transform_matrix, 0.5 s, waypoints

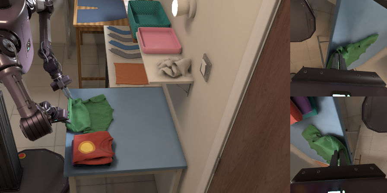R 276 -56 49, 47 40 -79, -88 22 -41, 5. L 277 144 50, 46 -41 -79, 89 20 41, 3. Base. Camera 410 -1249 1203, 17 76 -63, 99 -14 9
right matrix: -0.011 -0.883 0.469 0.276 -0.891 0.221 0.397 -0.056 -0.454 -0.413 -0.789 0.049; gripper: 0.005
left matrix: 0.008 0.888 0.461 0.277 0.889 0.204 -0.410 0.144 -0.458 0.413 -0.787 0.050; gripper: 0.003
base: 0.000 0.000 0.000

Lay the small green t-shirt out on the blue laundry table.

right matrix: -0.007 -0.953 0.303 0.263 -0.898 0.140 0.418 -0.056 -0.440 -0.269 -0.856 0.114; gripper: 0.007
left matrix: 0.006 0.956 0.293 0.264 0.898 0.123 -0.422 0.145 -0.440 0.266 -0.858 0.115; gripper: 0.002
